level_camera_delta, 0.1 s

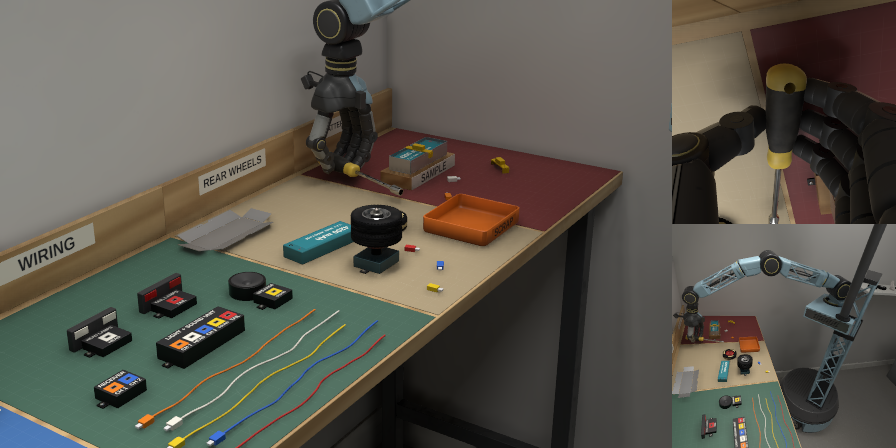R -5 669 1909, -3 100 4, 74 0 67, 26, tips 0 -27 175, 30 21 178, 0 23 178, -30 18 178. Base. Camera 712, -1 39 92, 100 2 0

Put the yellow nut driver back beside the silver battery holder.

R501516500500500500485t500526489i500485495m500485495r500486494 B500500500
